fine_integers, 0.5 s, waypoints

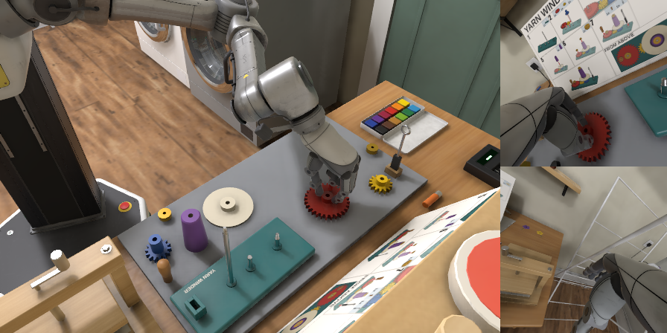R 562 7 291, 0 0 -100, 100 0 0, 104, tips 9 -10 133, 25 112 135, 7 113 135, -11 113 131. L 488 677 38, 0 0 -100, -76 -65 0, 8, tips 16 -33 134, 17 -67 135, 7 -47 80, -11 -43 71. Camera 961 406 651, -68 17 -71, 27 96 -3
56203,680,29063,22211,22215,-46,10370,876,-994,13308,2491,11222,13493,654,11266,13535,-1140,11305,13136,48778,67659,3844,-28474,13221,-46,804,1559,-3260,13425,1683,-6677,13533,660,-4691,8016,-1079,-4325,7149

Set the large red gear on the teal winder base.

56205,690,29061,22207,22210,-30,10370,877,-993,13308,2491,11221,13493,654,11266,13535,-1140,11305,13136,48946,67379,5419,-28132,13917,82,0,1658,-5139,12798,1983,-4577,12833,668,-4703,7407,-1078,-4330,6617
